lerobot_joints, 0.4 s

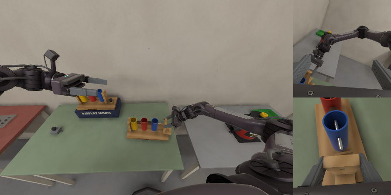R joints 36 70 -62 90 -40 17 -141, 498 -282 153, 31 60 -74, 89 -45 0, 56. L joints 71 51 -48 97 -60 55 -104, 471 57 579, -23 -95 -19, -94 17 30, 110. Torso joints 880. Base. Camera 136 -25 797, 71 -21 -68, -28 -96 0
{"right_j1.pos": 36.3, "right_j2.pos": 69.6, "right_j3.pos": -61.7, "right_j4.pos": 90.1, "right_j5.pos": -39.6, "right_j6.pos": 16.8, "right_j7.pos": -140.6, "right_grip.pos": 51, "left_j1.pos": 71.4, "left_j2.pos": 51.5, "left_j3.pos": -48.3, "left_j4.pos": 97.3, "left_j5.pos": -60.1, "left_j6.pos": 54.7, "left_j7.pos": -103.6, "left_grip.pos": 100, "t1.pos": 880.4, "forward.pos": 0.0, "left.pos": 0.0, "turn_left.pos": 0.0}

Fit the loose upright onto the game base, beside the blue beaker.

{"right_j1.pos": 41.3, "right_j2.pos": 65.8, "right_j3.pos": -64.1, "right_j4.pos": 83.2, "right_j5.pos": -46.9, "right_j6.pos": 21.1, "right_j7.pos": -149.7, "right_grip.pos": 42, "left_j1.pos": 71.2, "left_j2.pos": 51.6, "left_j3.pos": -48.1, "left_j4.pos": 97.5, "left_j5.pos": -60.0, "left_j6.pos": 54.7, "left_j7.pos": -103.5, "left_grip.pos": 100, "t1.pos": 880.5, "forward.pos": 0.0, "left.pos": 0.0, "turn_left.pos": 0.0}
